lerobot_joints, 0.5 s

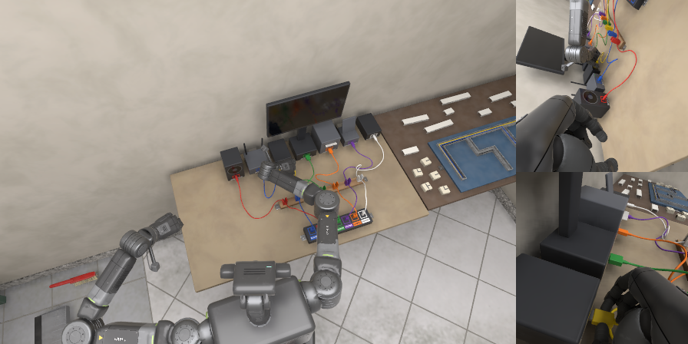R joints 79 29 -89 63 36 -90 141, 659 -327 19, 40 -7 -91, -6 -100 5, 4, tips 15 33 106, 18 60 109, 7 45 63, -10 43 56, -22 42 51. L joints 89 73 -69 123 97 -57 -39, 440 218 224, 46 3 -89, -16 99 -5, 12, tips 15 -28 124, 15 -66 125, 6 -43 74, -10 -41 66, -22 -39 59. Torso joints 250. Base. Camera -98 3 1461, 47 -12 -88, -31 -95 -4
{"right_j1.pos": 79.3, "right_j2.pos": 28.8, "right_j3.pos": -88.9, "right_j4.pos": 63.1, "right_j5.pos": 36.2, "right_j6.pos": -89.9, "right_j7.pos": 140.7, "right_grip.pos": 4, "right_thumb_x.pos": 15.5, "right_thumb_y.pos": 33.3, "right_thumb_z.pos": 105.8, "right_index_x.pos": 18.0, "right_index_y.pos": 60.1, "right_index_z.pos": 108.6, "right_middle_x.pos": 6.7, "right_middle_y.pos": 45.1, "right_middle_z.pos": 62.6, "right_ring_x.pos": -10.0, "right_ring_y.pos": 43.3, "right_ring_z.pos": 56.1, "right_little_x.pos": -21.9, "right_little_y.pos": 42.1, "right_little_z.pos": 50.8, "left_j1.pos": 88.8, "left_j2.pos": 72.9, "left_j3.pos": -68.5, "left_j4.pos": 123.1, "left_j5.pos": 97.4, "left_j6.pos": -57.2, "left_j7.pos": -38.9, "left_grip.pos": 12, "left_thumb_x.pos": 15.1, "left_thumb_y.pos": -28.0, "left_thumb_z.pos": 124.3, "left_index_x.pos": 15.5, "left_index_y.pos": -65.9, "left_index_z.pos": 125.2, "left_middle_x.pos": 6.5, "left_middle_y.pos": -43.5, "left_middle_z.pos": 74.3, "left_ring_x.pos": -10.3, "left_ring_y.pos": -40.5, "left_ring_z.pos": 65.7, "left_little_x.pos": -21.7, "left_little_y.pos": -39.4, "left_little_z.pos": 59.1, "t1.pos": 249.6, "forward.pos": 0.0, "left.pos": 0.0, "turn_left.pos": 0.0}

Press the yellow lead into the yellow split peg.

{"right_j1.pos": 79.2, "right_j2.pos": 27.0, "right_j3.pos": -88.4, "right_j4.pos": 59.8, "right_j5.pos": 36.4, "right_j6.pos": -89.7, "right_j7.pos": 140.6, "right_grip.pos": 0, "right_thumb_x.pos": 20.8, "right_thumb_y.pos": 54.1, "right_thumb_z.pos": 93.2, "right_index_x.pos": 23.0, "right_index_y.pos": 38.7, "right_index_z.pos": 93.3, "right_middle_x.pos": 6.7, "right_middle_y.pos": 45.1, "right_middle_z.pos": 62.7, "right_ring_x.pos": -10.0, "right_ring_y.pos": 43.4, "right_ring_z.pos": 55.4, "right_little_x.pos": -21.6, "right_little_y.pos": 42.1, "right_little_z.pos": 50.7, "left_j1.pos": 88.8, "left_j2.pos": 72.8, "left_j3.pos": -68.6, "left_j4.pos": 123.0, "left_j5.pos": 97.4, "left_j6.pos": -57.2, "left_j7.pos": -39.0, "left_grip.pos": 12, "left_thumb_x.pos": 15.0, "left_thumb_y.pos": -27.9, "left_thumb_z.pos": 124.3, "left_index_x.pos": 15.4, "left_index_y.pos": -65.7, "left_index_z.pos": 125.1, "left_middle_x.pos": 6.4, "left_middle_y.pos": -43.6, "left_middle_z.pos": 74.5, "left_ring_x.pos": -10.5, "left_ring_y.pos": -40.7, "left_ring_z.pos": 65.2, "left_little_x.pos": -20.9, "left_little_y.pos": -39.7, "left_little_z.pos": 58.4, "t1.pos": 249.6, "forward.pos": 0.1, "left.pos": 0.2, "turn_left.pos": 0.0}
